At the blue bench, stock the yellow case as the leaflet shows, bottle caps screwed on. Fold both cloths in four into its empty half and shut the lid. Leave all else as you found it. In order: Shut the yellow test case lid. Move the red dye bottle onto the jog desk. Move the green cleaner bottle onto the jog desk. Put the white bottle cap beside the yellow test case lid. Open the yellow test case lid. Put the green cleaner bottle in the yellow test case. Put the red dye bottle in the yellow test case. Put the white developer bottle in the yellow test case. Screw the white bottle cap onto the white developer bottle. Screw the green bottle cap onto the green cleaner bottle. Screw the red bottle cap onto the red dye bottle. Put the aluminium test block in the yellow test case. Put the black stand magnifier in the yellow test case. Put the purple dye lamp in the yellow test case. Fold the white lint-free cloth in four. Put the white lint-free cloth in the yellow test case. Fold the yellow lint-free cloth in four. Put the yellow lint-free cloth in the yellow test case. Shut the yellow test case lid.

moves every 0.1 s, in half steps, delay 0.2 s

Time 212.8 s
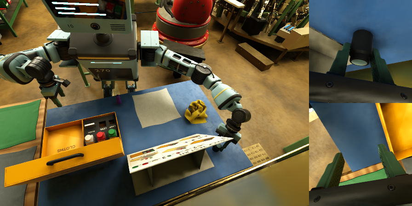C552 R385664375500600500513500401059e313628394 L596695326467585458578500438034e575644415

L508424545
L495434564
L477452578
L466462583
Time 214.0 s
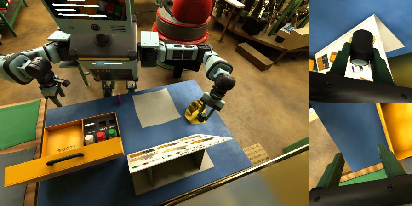C552 R385664375500600499513500401059e313627394 L565670357467585458578499438034e585636455

L401500501502500501500
L402500499
L403500500
L403500500
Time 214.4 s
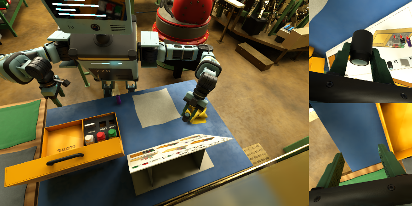C552 R385664375500600500513500401059e313627394 L545670357467585459578500438034e585636452

L402500499
L402500499500500500500e495500445
L403500500e493496439
L403500500
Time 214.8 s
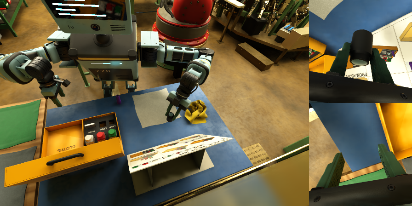C552 R385664375500600499513499401059e313627394 L521670356467585458578500438034e584637442

L403500501
L403498500
L403500500
L402500499e460492411
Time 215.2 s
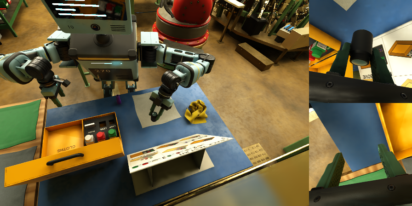C552 R385664375500600500513500401059e313627394 L502670356467585458578500438034e580637425

L402500499
L403500501
L404502502
L403504501499500497500
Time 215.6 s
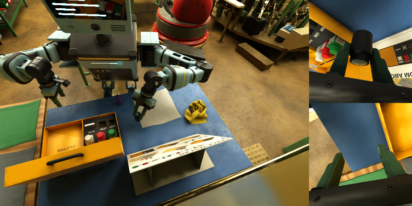C552 R385664375500600500513500401059e313627394 L478670356466585459578501438034e570636406

L403508501e423492418
L403510504e421494428
L405512505e413496436
L405516505
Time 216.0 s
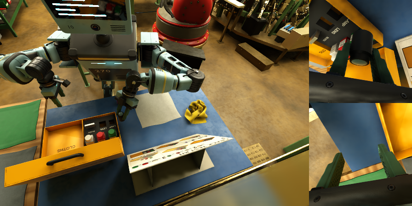C552 R385664375500600500513500401059e313627394 L456672357467585458578500438034e552635388

L406520503
L421536505
L438550505
L468554503
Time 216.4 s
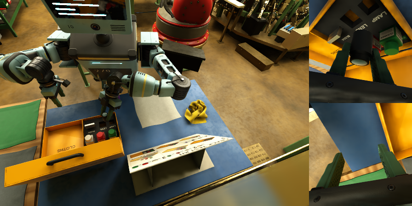C552 R385664375500600500513500401059e313627394 L439677358467585459578500438034e533637376

L491548500e492524498
L500528500
L502508501
hold
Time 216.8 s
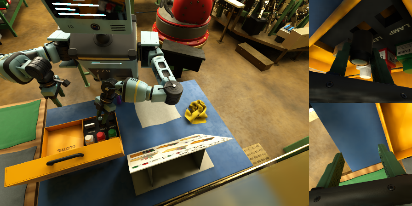C552 R385664375500600500513500401059e313627394 L435687358467585458578500438034e529642375

L500500500
hold
L499504497
L496506494
L497506497
L498504499
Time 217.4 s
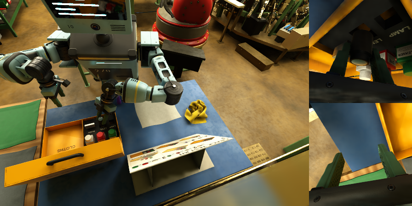C552 R385664375500600500513500401059e313627394 L434688357467585459578500438034e529643375

L500504500
L500508500
L500510500
L500510500
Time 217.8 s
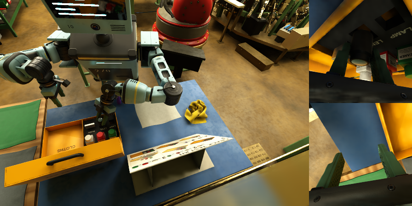C552 R385664375500600500513500401059e313627394 L434689357467585459578500438034e529644375

L500508500
L500508500
L500510500
L500510500
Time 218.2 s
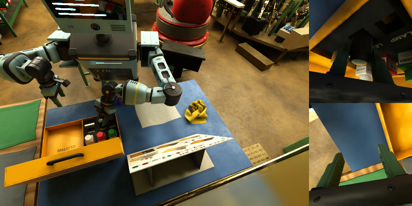C552 R385664375500600500513500401059e313627394 L434691357467585459578500438034e529645375

L500510500
L500508500
L500508500
L500508500
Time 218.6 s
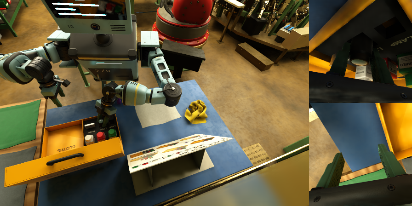C552 R385664375500600500513500401059e313627394 L434693357467585459578500438034e529646375

L500510500
L500500500
hold
hold
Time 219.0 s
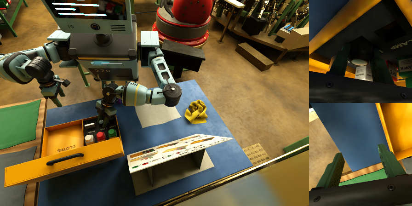C552 R385664375500600499513500401059e313627394 L434694357467585458578500438034e529647375

hold
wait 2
L500500500500500500513
hold
hold
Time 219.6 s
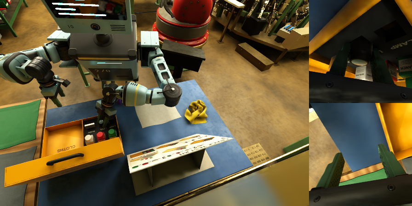C552 R385664375500600500513500401059e313627394 L434694357467585459578500438036e529647375

hold
L500500500
L503492503
L507484510
L511472514500500500503
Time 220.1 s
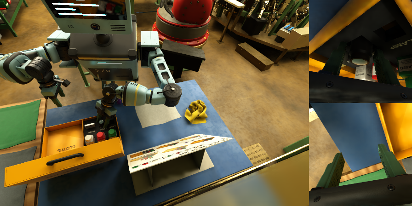C552 R385664375500600500513500401059e313627394 L434693358467585459578500438047e529647375

L513468515
L509478509
hold
hold
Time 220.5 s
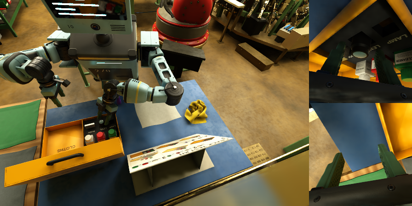C552 R385664375500600499513500401059e313627394 L437688360467585459578500438050e531644376

hold
hold
hold
L505478509
L512456517
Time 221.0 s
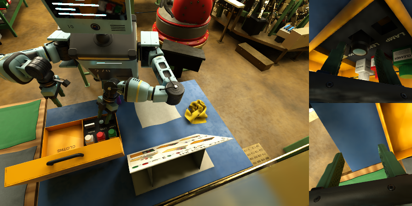C552 R385664375500600500513500401059e313627394 L437687361467585459578500438050e531644376

L526442525503492497500
L536444532511486496497e513452506
L541458530516480494500
L544474525519476493500
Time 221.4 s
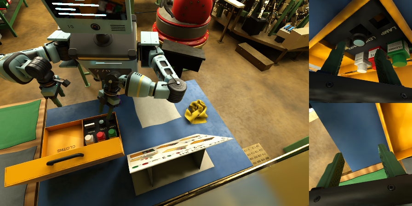C552 R385664375500600500513500401059e313627394 L442676366470587460581501442048e534636377

L545484523520474494500
L544488525520474494500
L542488524519474493500
L542488524521474492500
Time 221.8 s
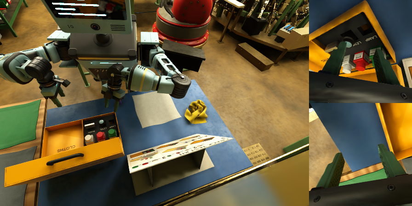C552 R385664375500600500513500401059e313627394 L451672371481593468591505458047e537631378

L540486523521474492500
L540486523520476494497
L542488524519476493500
L542486524519474493500
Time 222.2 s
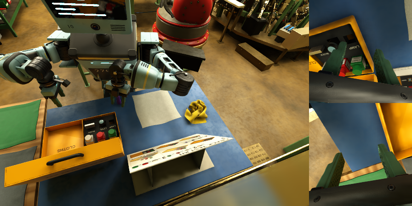C552 R385664375500600500513500401059e313627394 L461669376491598481597505478044e541629380

L539486525520474494500
L539486525520476494500
L531490519516480494500
L523492513511486494500
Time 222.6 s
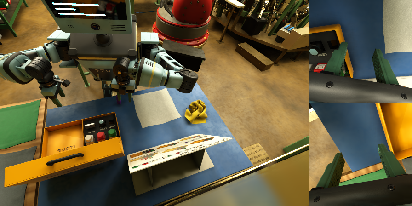C552 R385664375500600500513500401059e313627394 L471666382498600496600502499044e546627384

L512496508506492496500
hold
L500500500500500500500
hold
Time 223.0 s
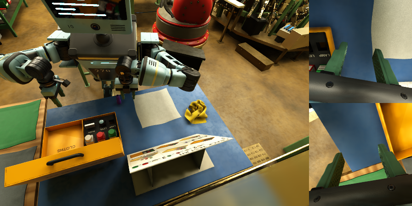C552 R385664375500600500513500401059e313627394 L473665383500600499600500504044e547627385

hold
B498503503
B494509508
B489515514
B484521520
B481526524
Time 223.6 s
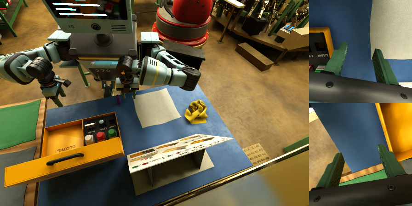C552 R390664376500600500515500401059e318627394 L478665386501600500600499506044e552627390

B479530527
B477532530
B475533532
B475533532
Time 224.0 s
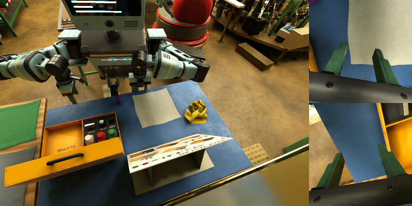C552 R410664383500600500523500403059e336627394 L497665400501600500599500515044e571627409

B475533531
B477531529
B480527525
B483523521
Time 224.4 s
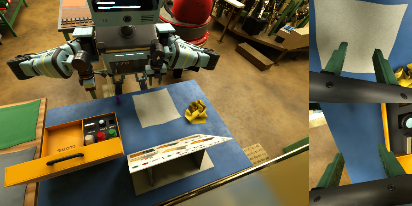C552 R430664392500600500531500405059e358627397 L515665416501600499597500523044e589627434

B487518517
B491512512
B496506506
hold
